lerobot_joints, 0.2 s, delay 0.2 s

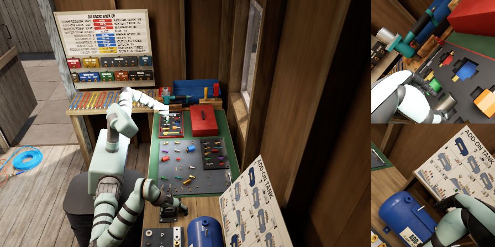R joints 3 95 57 117 138 -120 74, 387 -398 360, 0 0 -100, 100 0 0, 81, tips 13 -10 103, 18 89 104, 3 90 105. L joints 92 117 -115 105 -139 71 -88, 344 651 55, -1 -3 -100, -3 -100 3, 18, tips 12 -17 104, 13 -59 106, 6 -37 54. Torso joints 163. Base. Camera 420 -1111 1359, 3 80 -60, 100 -6 -2
{"right_j1.pos": 3.1, "right_j2.pos": 95.0, "right_j3.pos": 57.4, "right_j4.pos": 117.3, "right_j5.pos": 138.1, "right_j6.pos": -120.4, "right_j7.pos": 73.5, "right_grip.pos": 100, "right_thumb_x.pos": 12.7, "right_thumb_y.pos": -10.4, "right_thumb_z.pos": 103.3, "right_index_x.pos": 17.8, "right_index_y.pos": 89.0, "right_index_z.pos": 104.3, "right_middle_x.pos": 3.4, "right_middle_y.pos": 89.7, "right_middle_z.pos": 105.3, "left_j1.pos": 91.6, "left_j2.pos": 117.1, "left_j3.pos": -114.8, "left_j4.pos": 104.9, "left_j5.pos": -139.3, "left_j6.pos": 70.7, "left_j7.pos": -88.4, "left_grip.pos": 23, "left_thumb_x.pos": 12.5, "left_thumb_y.pos": -17.5, "left_thumb_z.pos": 104.3, "left_index_x.pos": 12.5, "left_index_y.pos": -59.5, "left_index_z.pos": 105.7, "left_middle_x.pos": 5.8, "left_middle_y.pos": -37.2, "left_middle_z.pos": 54.5, "t1.pos": 162.7, "forward.pos": 0.0, "left.pos": 0.0, "turn_left.pos": 0.0}

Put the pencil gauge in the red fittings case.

{"right_j1.pos": 3.1, "right_j2.pos": 95.1, "right_j3.pos": 57.2, "right_j4.pos": 117.3, "right_j5.pos": 138.0, "right_j6.pos": -120.2, "right_j7.pos": 73.4, "right_grip.pos": 100, "right_thumb_x.pos": 12.6, "right_thumb_y.pos": -10.3, "right_thumb_z.pos": 103.3, "right_index_x.pos": 17.8, "right_index_y.pos": 89.0, "right_index_z.pos": 104.3, "right_middle_x.pos": 3.4, "right_middle_y.pos": 89.6, "right_middle_z.pos": 105.3, "left_j1.pos": 93.3, "left_j2.pos": 116.9, "left_j3.pos": -104.3, "left_j4.pos": 113.8, "left_j5.pos": -142.8, "left_j6.pos": 82.6, "left_j7.pos": -96.7, "left_grip.pos": 26, "left_thumb_x.pos": 12.5, "left_thumb_y.pos": -15.2, "left_thumb_z.pos": 104.3, "left_index_x.pos": 12.5, "left_index_y.pos": -62.7, "left_index_z.pos": 105.6, "left_middle_x.pos": 5.2, "left_middle_y.pos": -36.4, "left_middle_z.pos": 61.6, "t1.pos": 162.7, "forward.pos": 0.1, "left.pos": -0.1, "turn_left.pos": 0.0}
